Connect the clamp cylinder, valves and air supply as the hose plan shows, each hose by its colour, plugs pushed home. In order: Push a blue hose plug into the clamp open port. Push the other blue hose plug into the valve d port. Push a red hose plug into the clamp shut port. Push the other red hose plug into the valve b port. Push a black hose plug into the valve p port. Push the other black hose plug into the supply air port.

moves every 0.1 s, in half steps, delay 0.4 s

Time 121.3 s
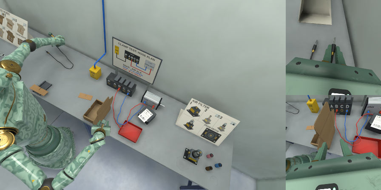C556 R475743348504562578600497497042e425717251 L317775571437563545560502580013e315717488

L582430468500518502500
L587440460500522500500
L588452450498526498500
L589462442499528496500
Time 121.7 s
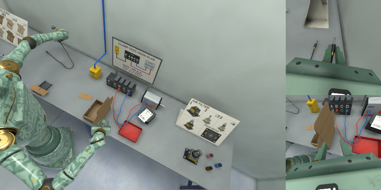C556 R475743348504562578600497497042e425717251 L330756568438563547562504578013e317713488

L589476434498532498500
L587488428496534497500
L584498421497534495500
L583506417497534495500
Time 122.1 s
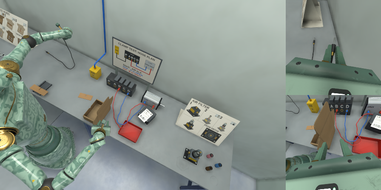C556 R475743348504562578600497497042e425717251 L348744559447563557575503566013e316710489

L577512414497536495500
L576518410497536495500
L572524410497534495500
L568528409496532497500e524506500
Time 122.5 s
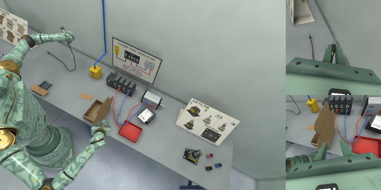C556 R475743348504562578600497497042e425717251 L366742544464565567589502546013e316711489

L566532407496530497500
L567532405497530495500
L564536406497530495500
L564536408498528498500
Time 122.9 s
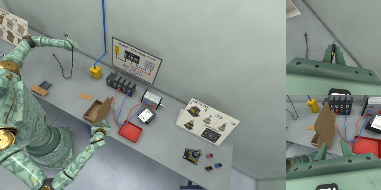C556 R475743348504562578600497497042e425717251 L381745526483566573597500523013e319712488

L564538410498526498500
L564538410498526498500
L564540410499524496500
L565542413499524496500
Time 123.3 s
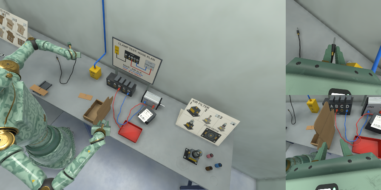C556 R475743348504562578600497497042e425717251 L395752507501567574600497501013e327717488

L567542415499522496500
L569542417500520498500
L572544422500518498500
L574544424501518496500
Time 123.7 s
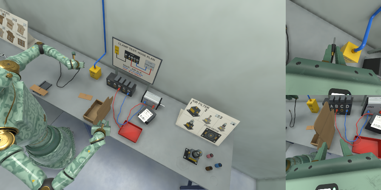C556 R475743348504562578600497497042e425717251 L409761488515568572599496484013e339724484

L577544429501516496500
L581542433501514496500
L584542438501512496500
L587542442503512496500
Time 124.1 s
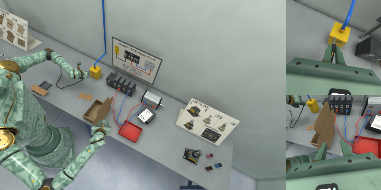C556 R475743348504562578600497497042e425717251 L426771469527567569595494469013e354732476

L586540450503510496500e564506437
L583536458503508496500
L567528468501506496500
L546518478
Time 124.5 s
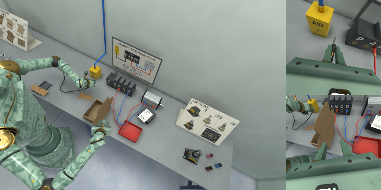C556 R475743348504562578600497497042e425717251 L441779457533566567592493462013e368738463

L526508490500502498500
L510502498
hold
hold
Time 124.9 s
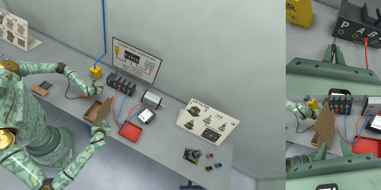C556 R475743348504562578600497497042e425717251 L457787449537564567590492457013e378738451

hold
hold
hold
L498500502
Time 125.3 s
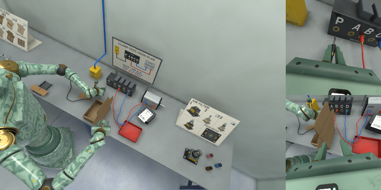C556 R475743348504562578600497497042e425717251 L460787448538564567590492457013e379738450

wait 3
L505500509500502500500
L509500520
L512500526
L512500528
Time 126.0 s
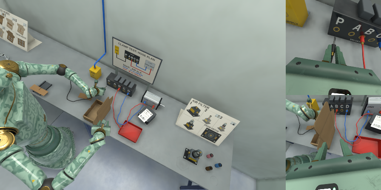C556 R475743348504562578600497497042e425717251 L460788448538564567590492457013e379738450

L514498528
L512498528
L510498526
L511498524
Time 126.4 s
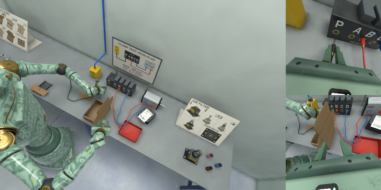C556 R475743348504562578600497497042e425717251 L462788453538564566590492456013e379737451

L511498524
L510498526
L512498528
L514500530
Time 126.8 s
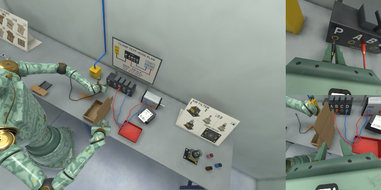C556 R475743348504562578600497497042e425717251 L465788459539564566589492456013e379735452

L513498532
L515498537
L512498530
hold
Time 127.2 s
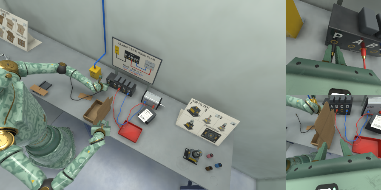C556 R475743348504562578600497497042e425717251 L466788461538565566589492456013e380735451

L504498513
L499498506
L498498502
L496498497502500498500
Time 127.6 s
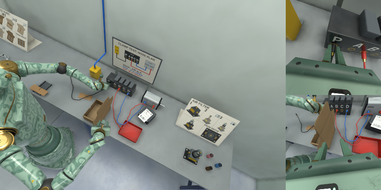C556 R475743348504562578600497497042e425717251 L467788464538566565589492456013e380734451

hold
L496498497
hold
hold
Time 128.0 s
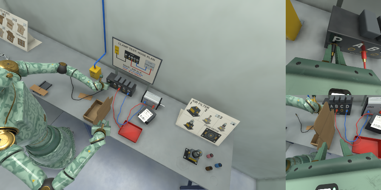C556 R475743348504562578600497497042e425717252 L467788464539565566589491456013e380734452

L496496497502500500521
hold
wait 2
L497494495
L493482491
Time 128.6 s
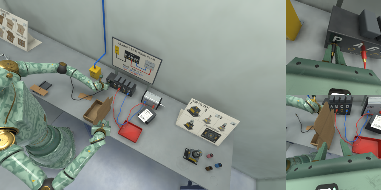C556 R475743348504562578600497497042e425717251 L467788464539564566589492455032e380734452

L484462487498500502500
L472444484493502505500e487476534
L451436489490500511504e477470545
L429438500487496518500
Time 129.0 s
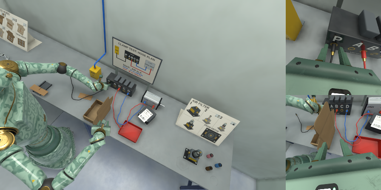C556 R475743348504562578600497497042e425717251 L467787463539564566589492455034e379734452

L409452513485488520500
L395470525487480520500
L386486534491472519505
L383498537493466517500e455480544
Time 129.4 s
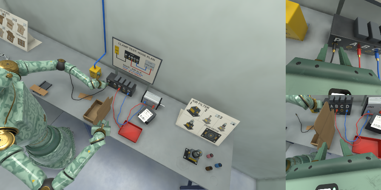C556 R475743348504562578600497497042e425717251 L459776460536569563589494455038e375729461

L383506537496462514503
L385512540501460508500
L385518540503460507500
L385522540505460505500
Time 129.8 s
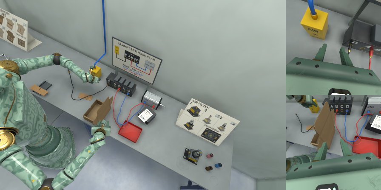C556 R475743348504562578600497497042e425717251 L437770465518578560595502469043e364726472

L387524542510460501500
L389526542512460500500
L388530544514462500500
L390530546516464500500
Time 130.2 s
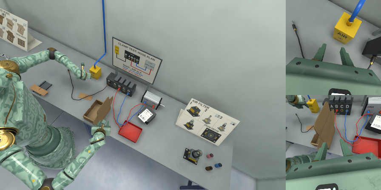C556 R475743348504562578600497497042e425717251 L413773473498578562600507495046e353722479

L396530545516466498500
L405530541518470499500
L422524533516476498500
L448516525510484499500
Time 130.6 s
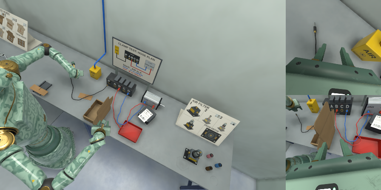C556 R475743348504562578600497497042e425717251 L391779482481572566597505522046e341719484

L470508514506490501500
hold
L496500501
hold
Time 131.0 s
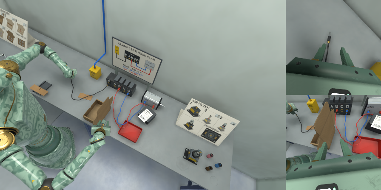C556 R475743348504562578600497497042e425717251 L373785490469565569591500541046e333720486

hold
L495506507500500500497
L489516517500500500492
L484530528498498500500
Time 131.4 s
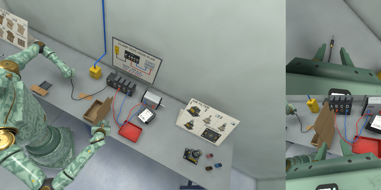C556 R475743348504562578600497497042e425717251 L371785491466564569590500544046e333720486

L479538535
L479538535500498500500
L481536530
L487530520
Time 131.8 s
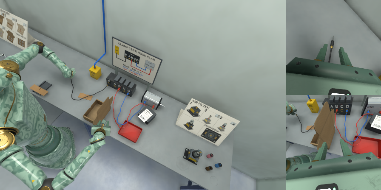C556 R475743348504562578600497497042e425717251 L369789494466564569590500545038e330721486

L492524513498500498497
L495518507
L497512504
L498506502
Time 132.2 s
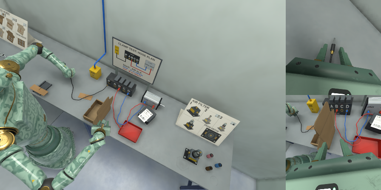C556 R475743348504562578600497497042e425717251 L365797501465564569589500546038e327724486

hold
hold
hold
hold
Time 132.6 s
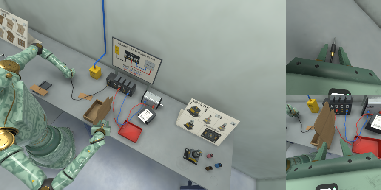C556 R475743348504562578600497497042e425717251 L364799502465564568589499546035e327724486

L498504500500500502465
hold
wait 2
L494498499
L496486499
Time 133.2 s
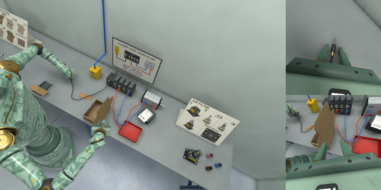C556 R475743348504562578600497497042e425717251 L365799502466564569589499545013e327725486

L506464501498506500500
L516440498498514500500
L527430494500522500500
L541430486500528500500
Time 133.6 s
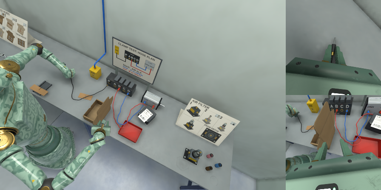C556 R475743348504562578600497497042e425717251 L364798502465564568589500545013e326724486

L556438476500534500500
L570454464500538500500
L580472453498538498500
L585490444498538498500
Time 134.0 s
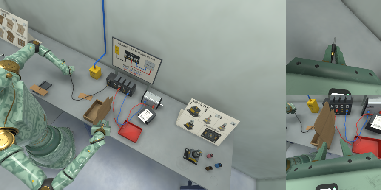C556 R475743348504562578600497497042e425717251 L370785500476565572595500532013e323719487

L588504438498538498500
L590512436500540500500
L590520436500540500500
L589526434500538500500
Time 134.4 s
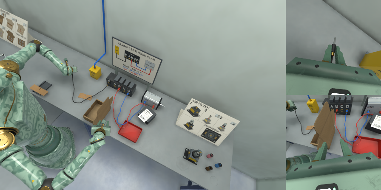C556 R475743348504562578600497497042e425717251 L386778491497565576600499505013e330720487

L582528437498536500500
L575528442498534500500
L559524454500530500500
L541518468500520500500
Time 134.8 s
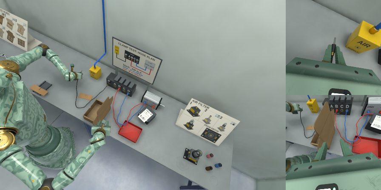C556 R475743348504562578600497497042e425717251 L405782478517565574597500478013e343726483

L521510481500512500500
L507504493
hold
hold
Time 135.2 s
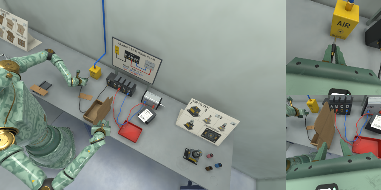C556 R475743348504562578600497497042e425717251 L418787468531565569591500459013e351729478

L504502511
L509502522
L512502530
L513502532
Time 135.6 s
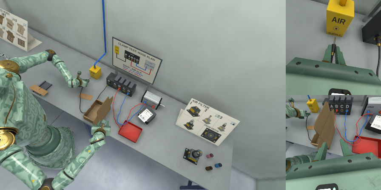C556 R475743348504562578600497497042e425717251 L419787468533565568590500456013e351730478

L513500532
L512500530
L512498526e501488504
L511498524
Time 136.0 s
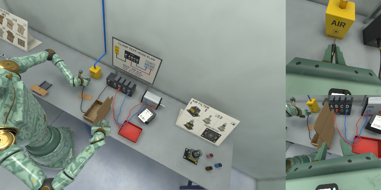C556 R475743348504562578600497497042e425717251 L422788473532565568590501457013e351729479

L514498528
L512502528
L512500530
L512500528
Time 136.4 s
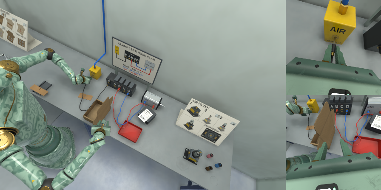C556 R475743348504562578600497497042e425717251 L424788478533566568590500456013e350727479

L513500532
L513502532
L509502524
hold
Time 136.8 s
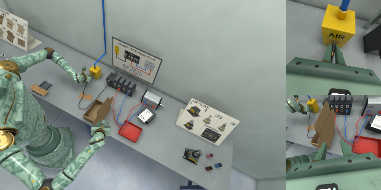C556 R475743348504562578600497497042e425717251 L426788482533566567590500456013e350726480

L504500517
L501500508
L497500504
L496500499
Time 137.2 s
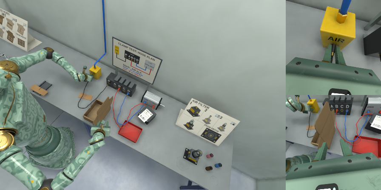C556 R475742347504562578600497497042e425717251 L427788483532567567590500456013e350726480

hold
hold
hold
L496500499500498500521
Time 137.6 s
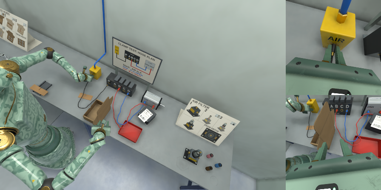C556 R475743348504562578600497497042e425717251 L427788483533566568590500456013e350726480

hold
hold
hold
L499494496
L497482492
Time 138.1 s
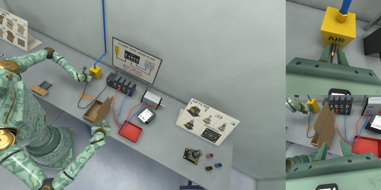C556 R475743348504562578600497497042e425717251 L427788484533566568590500457034e350726480

L494462487
L489442480
L487422478502500498505
L489406478
